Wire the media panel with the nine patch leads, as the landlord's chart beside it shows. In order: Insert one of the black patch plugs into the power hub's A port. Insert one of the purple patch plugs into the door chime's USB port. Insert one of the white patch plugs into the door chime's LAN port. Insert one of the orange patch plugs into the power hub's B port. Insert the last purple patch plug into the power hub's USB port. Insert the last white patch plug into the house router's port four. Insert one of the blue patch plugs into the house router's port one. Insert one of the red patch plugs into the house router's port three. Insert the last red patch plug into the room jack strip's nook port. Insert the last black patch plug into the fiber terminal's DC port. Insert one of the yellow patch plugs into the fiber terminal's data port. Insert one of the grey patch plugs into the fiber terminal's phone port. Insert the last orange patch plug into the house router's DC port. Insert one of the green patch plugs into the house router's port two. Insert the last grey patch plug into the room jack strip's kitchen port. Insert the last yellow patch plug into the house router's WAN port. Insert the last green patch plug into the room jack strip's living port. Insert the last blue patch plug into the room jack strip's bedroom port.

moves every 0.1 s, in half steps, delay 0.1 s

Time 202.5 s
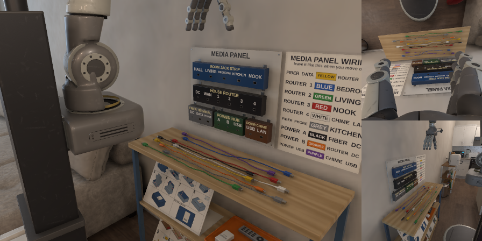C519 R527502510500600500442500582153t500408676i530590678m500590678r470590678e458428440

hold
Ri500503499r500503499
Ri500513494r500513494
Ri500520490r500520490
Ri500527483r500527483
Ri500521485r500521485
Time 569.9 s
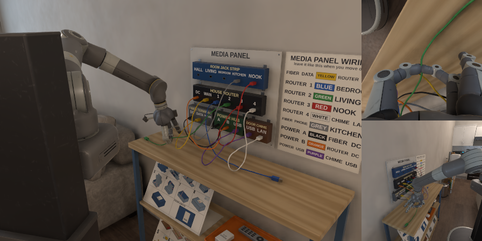C519 R485637565521598502511496599000t500488658i530597676m500507659r470608670e398518520

R515528477500488500500
R509518486
R505506496502498499500
Rt500510494m500485491
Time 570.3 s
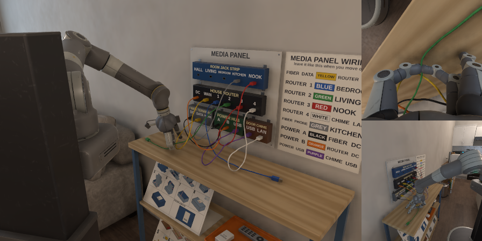C519 R487641562521598503504496600000t500488658i530598675m500507659r470608670e400519521

Rt500506496i500498500m500490495r500499500
Rt500505497i500499500m500493496
Rt500501498i500505497m500498498r500504497
Rt500495499i500514492m500506500r500513491
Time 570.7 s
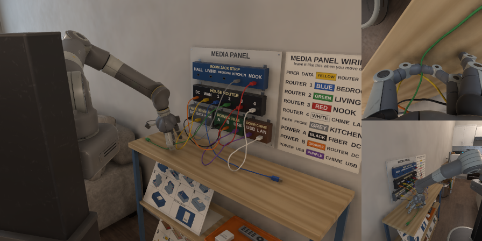C519 R488641562521598504504495600000t500488658i530597675m500507659r470607671e400519521

Rt500491500i500523485m500512501r500514490
Rt500491501i500519487m500512501r500510492
Rt500493501i500513490r500506494
Rt500497500i500507494m500503500r500505496
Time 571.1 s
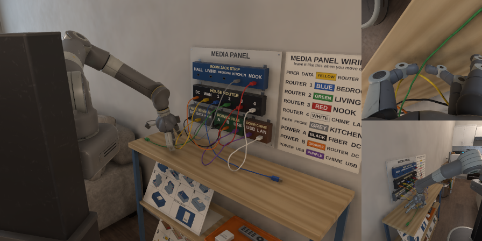C519 R488642562521598504504495600016t500480658i530620661m500519660r470620661e400519521

hold
Rr500503497
Rr500504496
R498494501500498500500r500505496
R492470501500494500500r500505496
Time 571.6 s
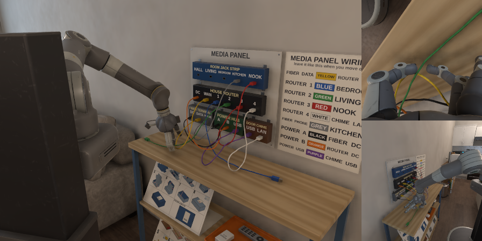C519 R488642562521598504504495600020t500478657i530624657m500520660r470620661e400519521

R485446501499488498500
R479444502499482498500
R474460504499478496500
R475470508500476496500
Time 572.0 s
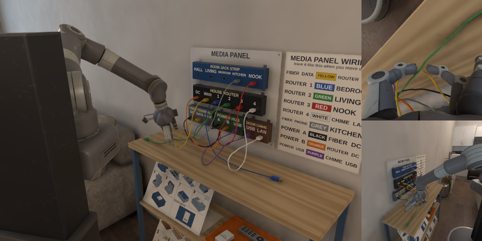C519 R484632562521598506495495600020t500478658i530625657m500520660r470624658e397512518

R477472507500478496500
R486482503499486498500
hold
hold
